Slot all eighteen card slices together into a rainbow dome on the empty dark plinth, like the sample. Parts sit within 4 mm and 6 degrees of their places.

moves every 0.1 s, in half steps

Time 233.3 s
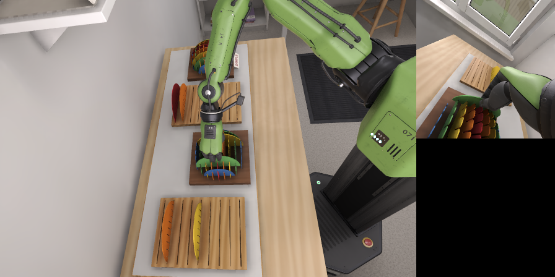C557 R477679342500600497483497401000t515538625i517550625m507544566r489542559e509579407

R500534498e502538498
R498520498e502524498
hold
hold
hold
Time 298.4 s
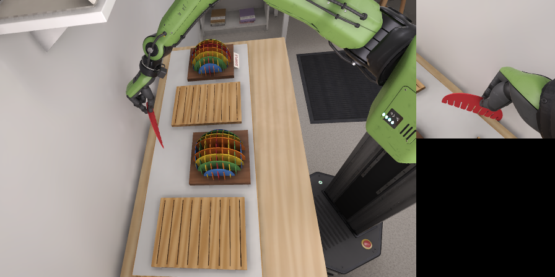C557 R420657380504598483402500481000t515539625i517551626m507544567r490541560e502569402

R502500506
hold
hold
hold
hold
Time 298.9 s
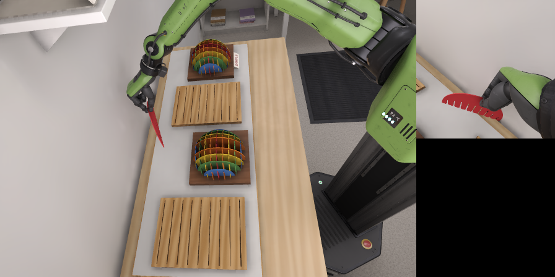C557 R420657381504598483402500481000t515539625i517551626m507544567r490541560e502569403

R512500494500492498500
R527502485502482496500
R545500474504470494500
R561500464504460492500
R571498459502454492500
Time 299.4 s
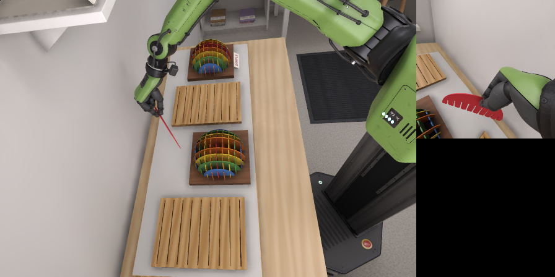C557 R431657375512598487410506458000t515539625i517551626m507544567r490541560e504567405

R575494459500450492500
R577490463498448494500
R577490463498448494500
R577488465496450496500
R575484465494450498500
